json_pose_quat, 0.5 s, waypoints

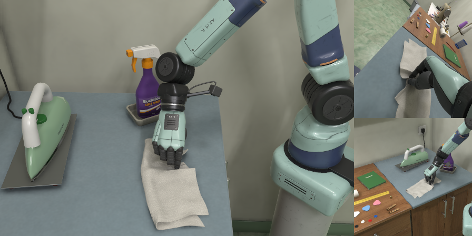R 209 353 20, 1 -1 -100, -66 75 -2, 0, tips 15 37 126, 16 52 126, 6 45 64, -10 42 57, -22 41 51. Camera -288 812 635, 60 -56 -57, -68 -73 0
{"arm": {"position": [0.209, 0.353, 0.020], "rotation": [0.004, -0.351, 0.936, -0.009], "gripper": 0.000, "thumb": [0.015, 0.037, 0.126], "index": [0.016, 0.052, 0.126], "middle": [0.006, 0.045, 0.064], "ring": [-0.010, 0.042, 0.057], "little": [-0.022, 0.041, 0.051]}}

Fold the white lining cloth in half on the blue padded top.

{"arm": {"position": [0.220, 0.342, 0.026], "gripper": 0.028, "thumb": [0.015, 0.017, 0.125], "index": [0.015, 0.077, 0.125], "middle": [0.006, 0.043, 0.074], "ring": [-0.010, 0.041, 0.064], "little": [-0.021, 0.039, 0.059]}}
